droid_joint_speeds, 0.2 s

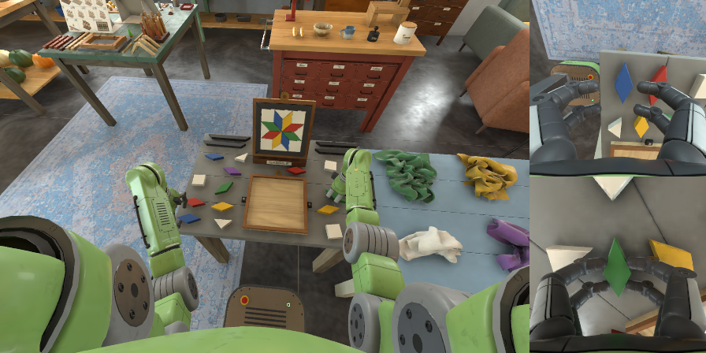R joints 9 3 55 28 148 104 -3, 550 -266 10, 0 0 -100, -79 61 0, 24, tips 18 -21 131, 18 19 131, -18 19 131, -18 -19 131. L joints 29 -28 59 77 128 138 -79, 377 361 77, 0 0 -100, 100 4 0, 46, tips 18 31 131, 18 -31 130, -18 -31 130, -18 31 130. Torso joints 780. Base. Camera 104 7 795, 55 5 -83, 9 -100 0

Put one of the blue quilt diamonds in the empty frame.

[0.00, -0.07, 0.15, 0.03, -0.07, 0.14, -0.07, 0.93, 0.000, 0.000, 0.000, 0.000, 0.000, 0.000, 0.000, 0.000, 0.000, 0.000, 0.000, 0.000, 0.00, 0.00, 0.00, 0.00, 0.00, 0.00, 0.00, 0.63, 0.000, 0.000, 0.000, 0.000, 0.000, 0.000, 0.000, 0.000, 0.000, 0.000, 0.000, 0.000, 0.000, 0.000, 0.000, 0.00]
